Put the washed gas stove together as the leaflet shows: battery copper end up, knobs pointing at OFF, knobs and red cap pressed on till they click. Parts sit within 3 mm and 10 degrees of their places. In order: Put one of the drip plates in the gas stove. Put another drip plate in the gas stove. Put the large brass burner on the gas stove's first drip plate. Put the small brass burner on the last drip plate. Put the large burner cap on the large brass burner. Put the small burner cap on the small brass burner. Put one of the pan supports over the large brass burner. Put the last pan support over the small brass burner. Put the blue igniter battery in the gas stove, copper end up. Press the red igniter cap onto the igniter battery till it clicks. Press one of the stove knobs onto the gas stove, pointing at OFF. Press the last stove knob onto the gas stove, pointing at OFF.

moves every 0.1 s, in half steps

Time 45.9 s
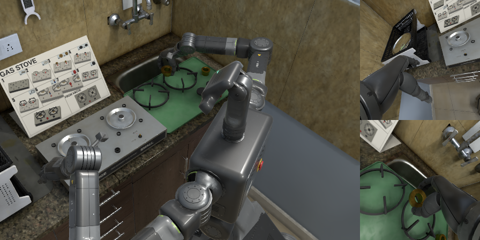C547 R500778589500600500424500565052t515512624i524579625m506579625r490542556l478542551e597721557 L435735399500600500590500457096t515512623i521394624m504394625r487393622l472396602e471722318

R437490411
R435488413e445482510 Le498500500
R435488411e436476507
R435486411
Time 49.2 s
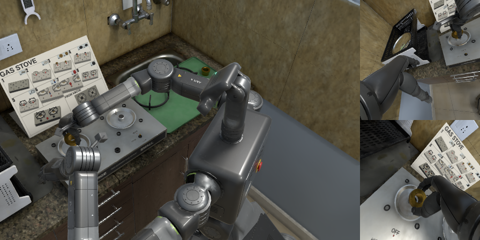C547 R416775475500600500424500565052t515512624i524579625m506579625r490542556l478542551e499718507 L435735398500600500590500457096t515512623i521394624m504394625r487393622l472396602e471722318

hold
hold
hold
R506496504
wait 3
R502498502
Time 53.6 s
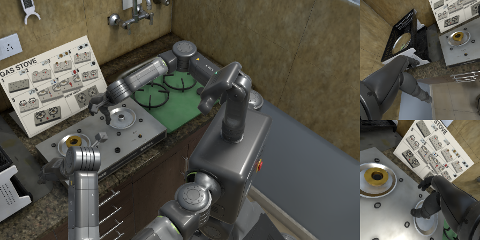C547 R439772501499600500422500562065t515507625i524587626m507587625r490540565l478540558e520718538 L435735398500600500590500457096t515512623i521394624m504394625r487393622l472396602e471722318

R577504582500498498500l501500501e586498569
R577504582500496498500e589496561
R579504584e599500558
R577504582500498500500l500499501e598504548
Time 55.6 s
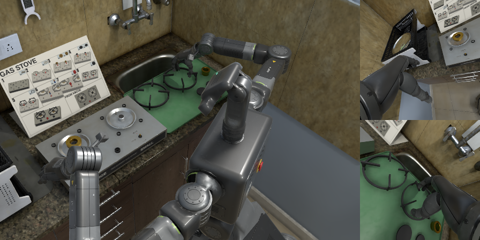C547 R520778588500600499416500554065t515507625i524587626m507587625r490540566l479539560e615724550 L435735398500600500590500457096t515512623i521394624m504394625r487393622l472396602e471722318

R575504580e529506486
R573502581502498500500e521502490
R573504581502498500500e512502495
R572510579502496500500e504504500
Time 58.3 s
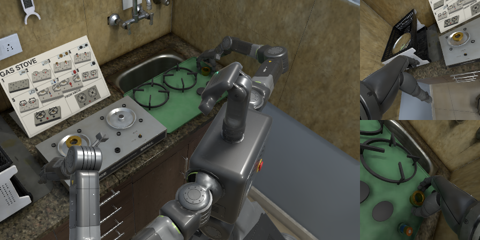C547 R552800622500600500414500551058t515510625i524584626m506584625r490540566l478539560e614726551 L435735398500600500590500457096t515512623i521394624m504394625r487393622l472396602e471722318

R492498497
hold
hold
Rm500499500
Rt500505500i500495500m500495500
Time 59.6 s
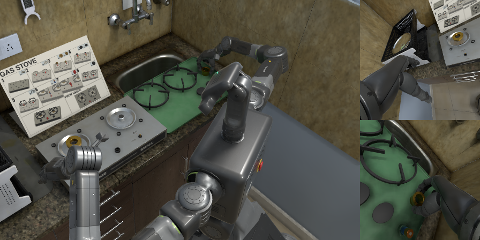C547 R551800622500600500414500551042t515515625i524571626m506573626r490540566l478539560e613726551 L435735398500600500590500457096t515512623i521394624m504394625r487393622l472396602e471722318

Rt500503500i500499500m500499500
Rt501510499i500497499m500495499r500500499l501500499
Rt501513498i499496499m500494499r500500497l501500497
R500496498t501510499i499497499m500496499
R498494498t500510498i499496499m500495498r500500497l501500497
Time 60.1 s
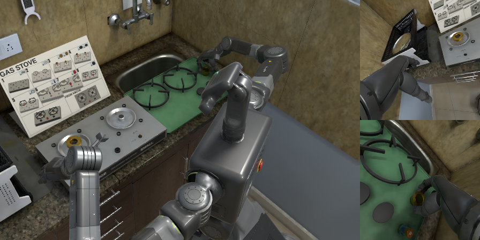C547 R551800622500600500414500551039t515517625i524570626m507572626r490540563l479539557e614726551 L435735399500600500590500457096t515512623i521394624m504394625r487393622l472396602e471722318

R498482500t500511498i499494499m500494498r500500497l501500497
R498462500t500513498r500500497
R493440491r500500497l500500498
R482422477t501514498i499493498m499493498r500500497l500500498
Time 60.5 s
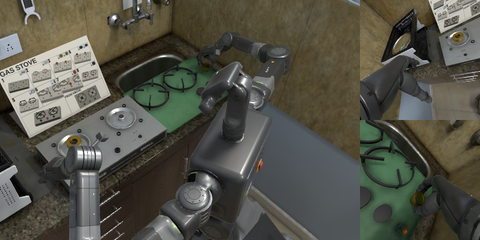C547 R550791621500600500414500551039t515517624i523570626m507572625r490540560l479539554e616726550 L435735399500600500590500457096t515512623i521394624m504394625r487393622l472396602e471722318

R462426457t501516497i499492498m499492498l500500498
R445446436t501517497r500501498l500501498e515502493
R432466423t501518497m500492497e508504497
R427476419r499501499l500501499e502502502
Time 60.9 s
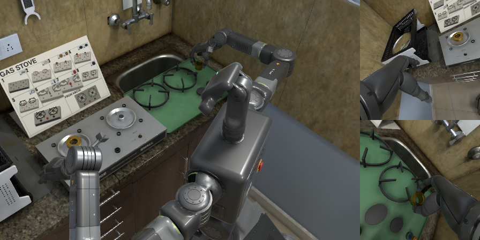C547 R540781610500600500414500551038t515517624i523570625m506572625r491540558l479540552e620726548 L435735398500600500590500457096t515512623i521394624m504394625r487393622l472396602e471722318

R425482420r499501499l500501499e494500504
R425486418
R425486416
R427486417t500517497r500501499l500501499
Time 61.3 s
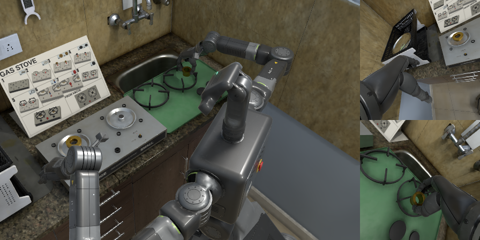C547 R523778590500600500414500551038t515518624i523570625m506572625r490541557l478541551e617725549 L435735398500600500590500457096t515512623i521394624m504394625r487393622l472396602e471722318

R425484418498498500500
R427486417
R427484417
R427486417
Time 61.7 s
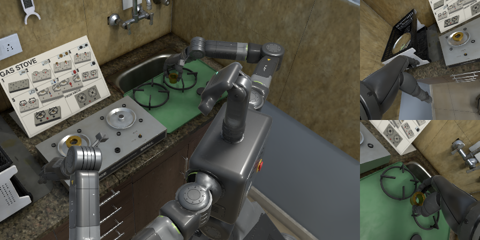C547 R509775575500600500414500550038t515518624i523570625m506572625r490542556l478542551e608724554 L435735398500600500590500457096t515512623i521394624m504394625r487393622l472396602e471722318

R427486419
R427486419e428488526
R427484417e419484520
R427482417
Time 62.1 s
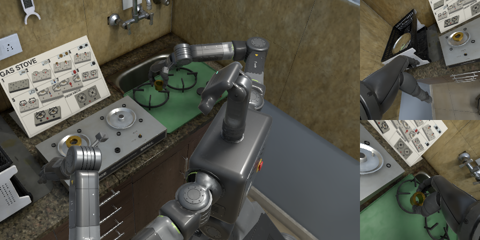C547 R492772556500600500414500550038t515518624i523570625m506572625r490542556l478542551e593722559 L435735398500600500590500457096t515512623i521394624m504394625r487393622l472396602e471722318

R429486417
R429486419
R427486417e396486500
R427486417e393480492
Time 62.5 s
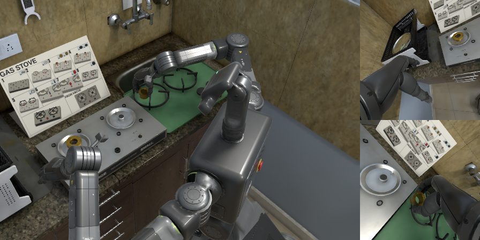C547 R478770541500600500414500550038t515518624i523570625m506572625r490542556l478542551e572720560 L435735398500600500590500457096t515512623i521394624m504394625r487393622l472396602e471722318

R429486419
R432488421
R438498427
R445504434e420496474
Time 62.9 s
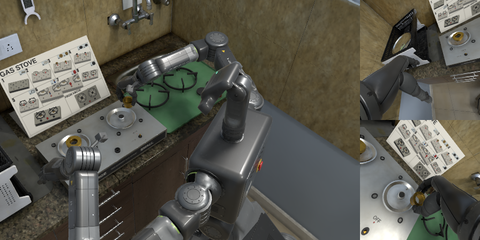C547 R463769524500600500414500550038t515518624i523570625m506572625r490542556l478542551e551718556 L435736398500600500590500457096t515512623i521394624m504394625r487393622l472396602e471722318

R458514451e438500477
R471522466e459506483
R486526481
R497520492500500502500
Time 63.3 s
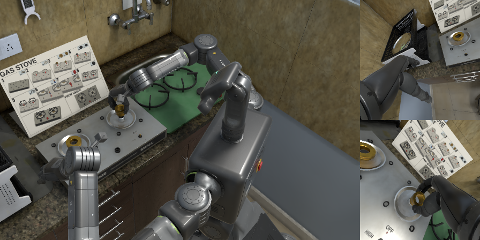C547 R456773516500600500414501550038t515518624i523570625m506572625r490542556l478542551e540719552 L435735398500600500590500457096t515512623i521394624m504394625r487393622l472396602e471722318

R502512500
R504506502
hold
hold
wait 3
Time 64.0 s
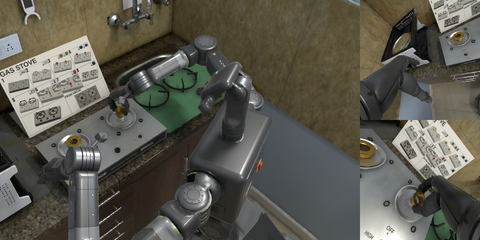C547 R456776516500600500414500550038t515518624i523570625m506572625r490542556l478542551e540720552 L435735398500600500590500457096t515512623i521394624m504394625r487393622l472396602e471722318

R506498502
hold
R504498502
hold
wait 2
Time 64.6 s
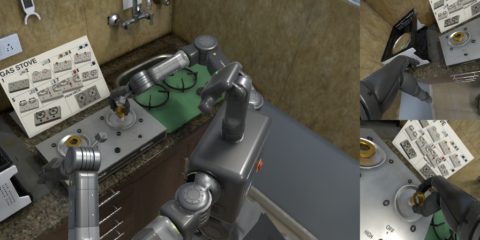C547 R456776516500600500414500550038t515518624i523570625m506572625r490542556l478542551e541720553 L435735398500600500590500457096t515512623i521394624m504394625r487393622l472396602e471722318

R500502500
R500506500
R502508500
R502506500
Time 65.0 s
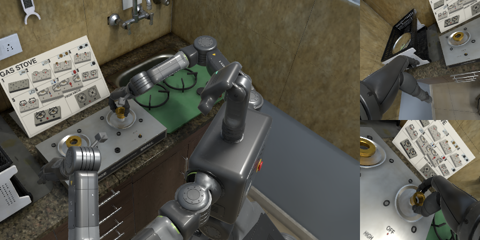C547 R456777516500600500414500550038t515518624i523570625m506572625r490542556l478542551e541721552 L435735398500600500590500457096t515512623i521394624m504394625r487393622l472396602e471722318

R502508500
R502508500
R502508500
R502506502
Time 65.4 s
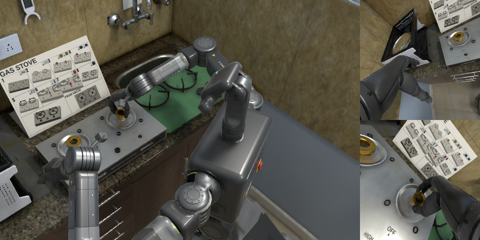C547 R456779516500600500414500550038t515518624i523570625m506572625r490542556l478542551e540722552 L435735398500600500590500457096t515512623i521394624m504394625r487393622l472396602e471722318

R502506502
R502508502
R502508500
R502508500
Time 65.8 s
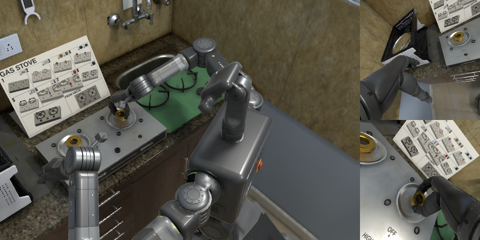C547 R456781516500600500414500550038t515518624i523570625m506572625r490542556l478542551e540723552 L435735398500600500590500457096t515512623i521394624m504394625r487393622l472396602e471722318

R502508500
R502506500
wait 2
Rt500510498i500495499m500495499r500501500
Rt500502500i500499500m500499500r500501500
R502498502t500499500i500501500m500501500r500499500
R504496502t500499500i500502500m500502500r500499500
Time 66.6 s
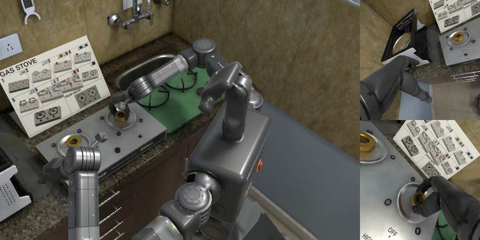C547 R456782516500600500414500550040t515516624i524570626m506573625r490542556l478542551e540724552 L435735398500600500590500457096t515512623i521394624m504394625r487393622l472396602e471722318

R504494502t500498500i500502500m500502500
R502490502t500498500i500503500m500503500
R504470504t500494500i500510500m500507500r500499502l500499502
R513450509500496500500t500490500i500515500m500512500r500499503l500499503e519472509
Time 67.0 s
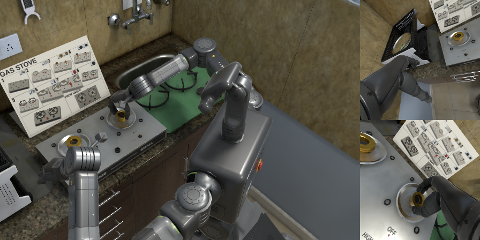C547 R456780516500600500414500550048t515513624i524575626m506577625r490541557l478541551e541723553 L435735398500600500590500457096t515512623i521394624m504394625r487393622l472396602e471722318

R540450527500490500500i500513500m500511500r500499507l501498506e556472524
R568464549500484500500l500499504e595484535
R585480565500482500500t500499500m500503500r500500504l500500502
R590494569500482500500r500500502l500500502
